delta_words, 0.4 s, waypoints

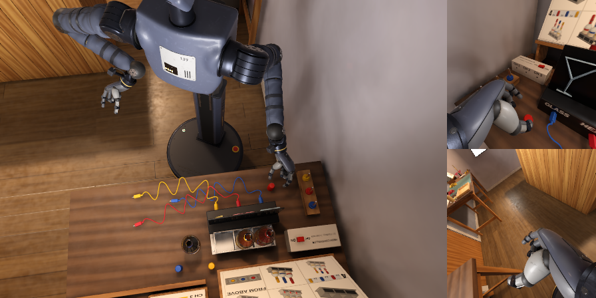R -479 1186 632, -26 57 -78, -78 35 51, 53, tips 15 0 124, 15 93 125, 6 43 74, -10 40 66, -22 39 59. L 256 1246 320, -30 78 -54, -87 1 50, 34, tips 15 -13 125, 15 -81 125, 6 -44 74, -10 -40 66, -21 -39 59. Base. Camera 1350, 2 94 35, 100 -2 0

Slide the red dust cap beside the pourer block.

R right 0 close 1t500500500i500500500r500500500l500500500 L left 4 down 19 away 11 tipnear 1 ccw 2 tipleft 1 close 1t500500500i500500500m500500500r500500500l500500500 B500500500
